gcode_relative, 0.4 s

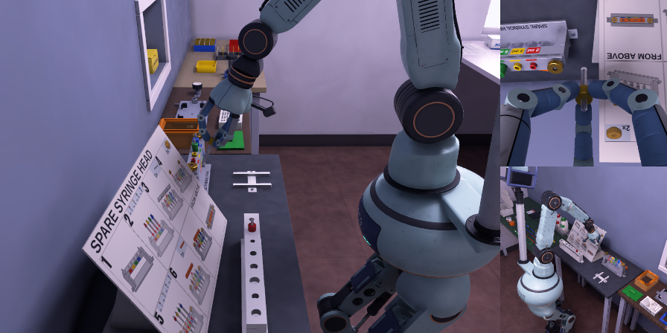R 431 -65 1023, 39 -4 -92, 54 82 19, 13, tips 0 -13 146, 12 7 146, -14 8 146. Base. Camera 401 822 1452, -5 -87 -49, -100 5 1

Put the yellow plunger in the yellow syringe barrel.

G91 G1 X36.7 Y-82.2 Z-8.5 A-0.2 B9.9 C-1.8 S0.1
